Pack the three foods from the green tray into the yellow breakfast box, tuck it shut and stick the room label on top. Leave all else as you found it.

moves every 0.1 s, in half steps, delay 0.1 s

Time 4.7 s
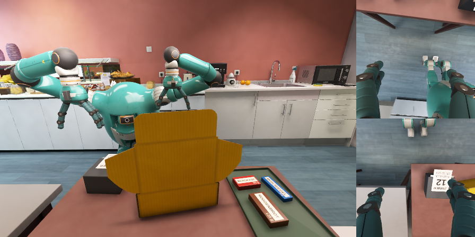C518 R407548393501600499600499503126t500425646i512574647m488574647e340505425 L494545441500600500400500497126t500575645i512426647m488426647e550517481

hold
R500496500e499506496 L500496500
R499484502e501514488 L499484502e501490498
R501468502498500499500e504510487 L499470502e501478498
R500454500e508500488 L499458502498500499500e499468498
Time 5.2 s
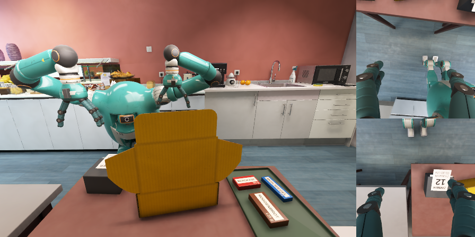C518 R407546393501600499600499503126t500425646i512574647m488574647e341506424 L494543442500600500400500497126t500575645i512426647m488426647e550516480

R500446500e511490491 L500450500e499462498
R499450502e509482496 L500452500e499460498
R499456502e508476500 L500456500e499460502
R502462501498500501500e508474502 L499462502e499462504
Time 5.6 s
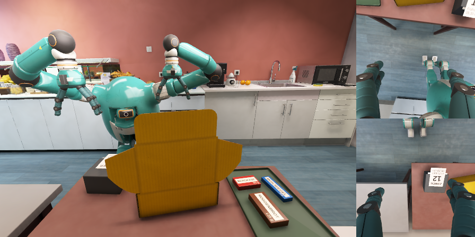C518 R407534394501600499600499503126t500425646i512574647m488574647e342504422 L494532442500600499400500497126t500575645i512426647m488426647e549508480

R500464500e507474504 L499464502499500502500e500464506
R500460500e507472506 L500462500e501462504
R501454502e508468508 L500456500498500499500e499456504
R499454502e507464510 L499454502e498452506
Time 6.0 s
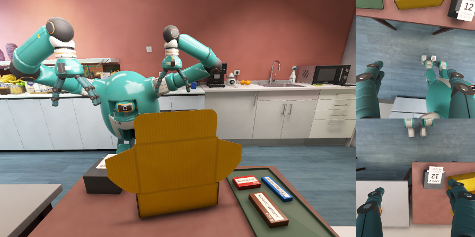C518 R407525394500600497600500503126t500425646i512574647m488574647e344498423 L494523442499600499400499497126t500575645i512426647m488426647e549499481

R499458502e509466513 L499456502e498454508
R500460500e511470513 L500460500e496460505
R501468498e511476513 L500468500e498468501
R501476496e512480516 L501472498502500501500e498474499
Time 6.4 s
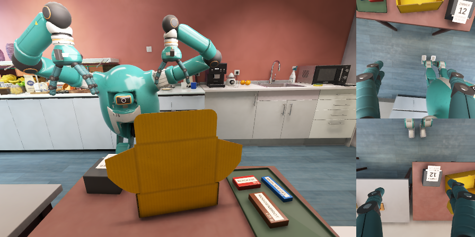C518 R407516394500600498600500503126t500425646i512574647m488574647e346490425 L494514442500600498400500497126t500575645i512426647m488426647e549490482

R501484496e514484518 L499482496e498476501
R499502496504500499500e511502511 L500496494502500501500e497492495
R499512496e508510502 L499506496
R501510496502500501500e503510497 L501506496502500501500
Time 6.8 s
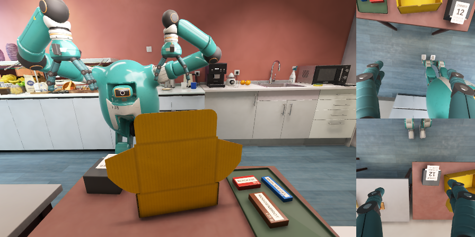C518 R407514393501600500600499503126t500425646i512574647m488574647e349487429 L494511442500600500400500497126t500575645i512426647m488426647e548485482

L500496500
R499492502
hold
B501502501
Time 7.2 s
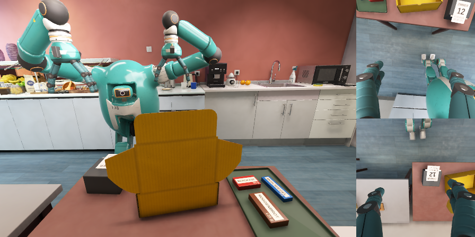C518 R407514393501600500600499503126t500425646i512574647m488574647e349489428 L494512441499600500400499497126t500575645i512426647m488426647e548486481

B505505502
B509510503
B513516505
B517520506
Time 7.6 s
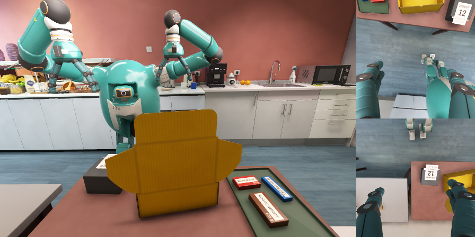C518 R411514391501600500600499504126t500425646i512574647m488574647e352489426 L498511440500600500400500496126t500575645i512426647m488426647e551486480

B521524508
B525528509
B527531510
B529534511
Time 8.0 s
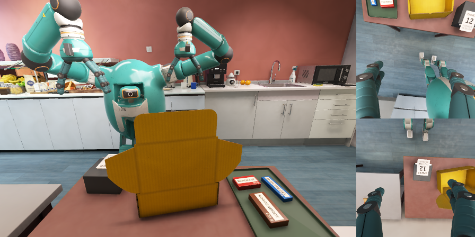C518 R425514381501600500600499506126t500425646i512574647m488574647e364489416 L511511432500600500400500493126t500575645i512426647m488426647e562486475

B530536511
B531537512
B532537512
B532537512
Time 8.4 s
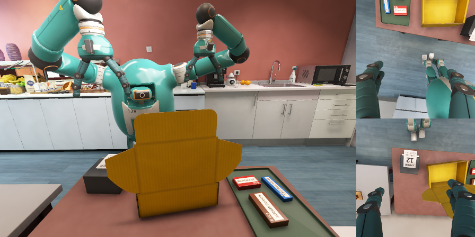C518 R447514369501600500600499510126t500425646i512574647m488574647e384489402 L531511423499600500401499490126t500575645i512426647m488426647e579486467

B531536512
B530535511
B528533510
B526530510
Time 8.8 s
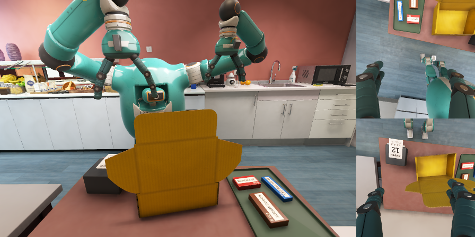C518 R468514357501600500599499513126t500425646i512574647m488574647e404489388 L550512414499600500401499486126t500575645i512426647m488426647e597486460

B523527509
B520523507
B516519506
B513514505
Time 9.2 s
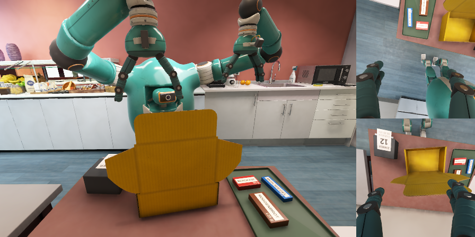C518 R484514349500600500599500516126t500425646i512574647m488574647e420489378 L564512408499600500401499484126t500575645i512426647m488426647e611486455

B508509503
B504504501
hold
hold
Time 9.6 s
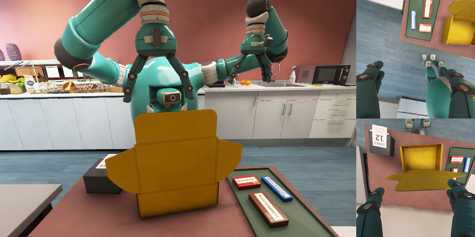C518 R489514346500600500599500517126t500425646i512574647m488574647e426489374 L569512406499600500401499483126t500575645i512426647m488426647e616486453

hold
hold
hold
E489512
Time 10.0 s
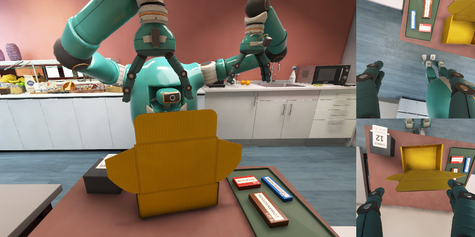C518 R488514347501600500599499517126t500425646i512574647m488574647e426489374 L568511406499600500401499483126t500575645i512426647m488426647e616486453

E466539
E439569
E422589
E423587
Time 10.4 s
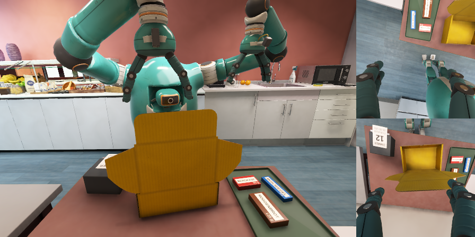C518 R488514347501600500599499517126t500425646i512574647m488574647e426489374 L568511406499600500401499483126t500575645i512426647m488426647e616486453

E444563
hold
hold
hold
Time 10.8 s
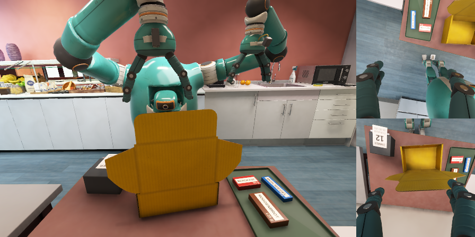C518 R488514347501600500599499517126t500425646i512574647m488574647e426489374 L568511406499600500401499483126t500575645i512426647m488426647e616486453

hold
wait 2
R498496498486492502500t500501500i500499500m500499500e484482504 L496526486500484500500t500498500i500502500m500502500
R494492494474484502500t500510500i500490500m500490500e468462510 L490554470498470498500t500490500i500510500m500510500
R492492492470480502500t500512500i500488500m500488500e460456514 L488566464498464498500t500488500i500512500m500512500
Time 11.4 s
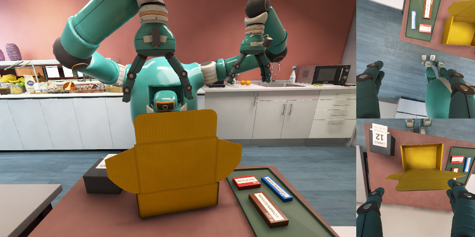C518 R488514346500600496598501519126t500425646i512573647m488573647e425487374 L568513405499600500402499479126t500575646i512427647m488427647e616486452

R492492492468478502500t500511499i500489499m500489499e462456516 L488564464498462498500t500489500i500511500m500511500
R492494492468480504500t500508499i500490499m500490499e466472512 L488568464500462498500t500492500i500511500m500511500
R492490492468480504500t500506500i500489500m500489500e470486508 L488566464498462498500t500494500i500511500m500511500
R492492492470478502500t500505500i500488500m500488500e470494506 L488566464498462498500t500495500i500511500m500511500
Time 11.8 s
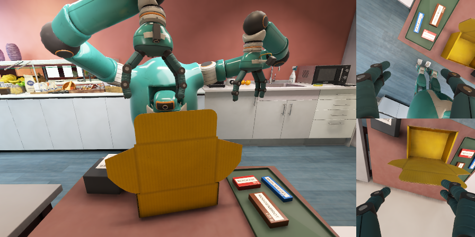C518 R487512344500596472594509532102t500439645i512558647m488558647e417479377 L566528397501600499412501452102t500561646i512441647m488441647e616491447

R492490492470478502500t500506500i500488500m500488500 L488564464498462496500t500494500i500511500m500511500
R492492494470480504500t500507500i500488500m500488500 L488564464498462496500t500493500i500511500m500511500
R492494492470480504500t500508500i500488500m500488500 L488566464496462498500t500492500i500509500m500509500
R492492492470478502500t500509500i500488500m500488500 L490566464496462498500t500491500i500505500m500505500
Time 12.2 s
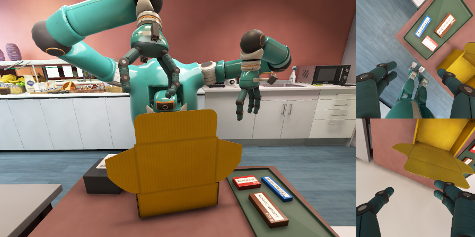C518 R485510342504587451588520543080t500447646i512544647m488544647e410478378 L563542389504600499429502429081t500553646i512455647m488455647e614498439

R492492492470478502500t500509500i500488500m500488500 L490566464498462498500t500491500i500503500m500503500
R492492492470478502500t500509500i500488500m500488500 L488564464498462498500t500500499i500501500m500501500
R492494492470478504500t500509500i500488500m500488500 L488564464498462498500t500495499i500508499m500508499
R490494492470478504500t500512500i500494500m500494500e460518506 L488566464498462498500t500498500i500501500m500501500
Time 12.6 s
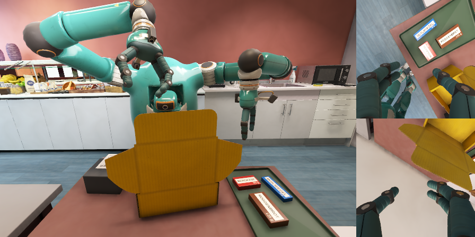C518 R484508339512574433580533551055t500457646i512530647m488530647e403479380 L561557381506600499453502412067t500544646i512460647m488460647e611505432

R490494492470476502500t500512500i500495500m500495500 L488566464498462498500t500495500
R490494492472476502500t500512500i500496500m500496500 L488566464498462498500
R490494492472476502500t500506500i500499500m500499500 L490564466498462498500
R490496492472476504500t500508498i500492498m500492498 L490568470498462498500
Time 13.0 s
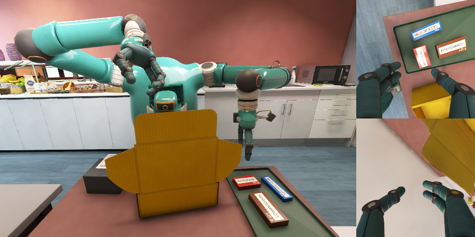C518 R482506337524557422569547555034t500471646i512522647m488522647e394482382 L559571373508600500480502402062t500541646i512462647m488462647e607514425

R488496494470478504500t500503500i500499500m500499500 L490566472498464496500
R488494496470476504500t500508498i500494499m500494499 L492564480498468498500
R490496496474478504500t500517494i500488496m500488496 L496556486498474498500
R494496498484486502500t500502500i500499500m500499500 L500534494498484498500
